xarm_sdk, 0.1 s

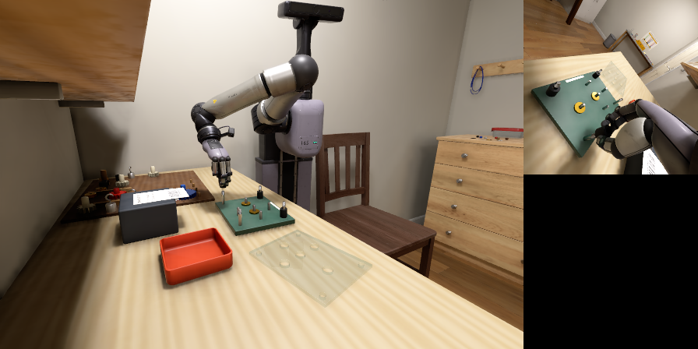R 309 -373 860, 0 0 -100, 98 18 0, 11, tips 12 27 104, 20 51 105, 5 50 105, -8 36 47. Base. Camera 945 -478 1043, -92 32 -25, 33 95 0
arm.set_servo_cartesian([309.3, -372.6, 859.6, 180.0, 0.1, 100.4])
arm.set_gripper_position(111)
arm.move_thumb(12.2, 27.4, 103.7)
arm.move_index(20.0, 51.3, 104.9)
arm.move_middle(4.7, 49.8, 105.0)
arm.move_ring(-8.2, 35.7, 47.1)
base.move(0.0, 0.0, 0.0)

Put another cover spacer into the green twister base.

arm.set_servo_cartesian([310.4, -373.0, 856.7, 179.9, 0.1, 100.5])
arm.set_gripper_position(0)
arm.move_thumb(13.5, 36.8, 100.7)
arm.move_index(19.1, 46.0, 103.2)
arm.move_middle(4.7, 45.8, 102.8)
arm.move_ring(-8.2, 35.7, 47.0)
